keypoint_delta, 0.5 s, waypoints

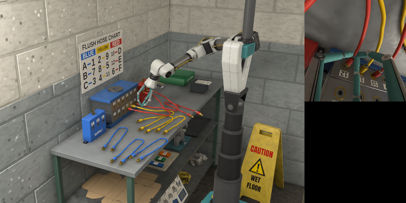R -66 976 2319, -37 93 4, -43 -14 -89, 3, tips 0 -11 198, 5 5 197, -1 6 196. Base. Camera 1027, 0 38 93, 100 -1 0

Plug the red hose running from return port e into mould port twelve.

R490496508527510546482494446t500537482i459474472m536474475 B500500500
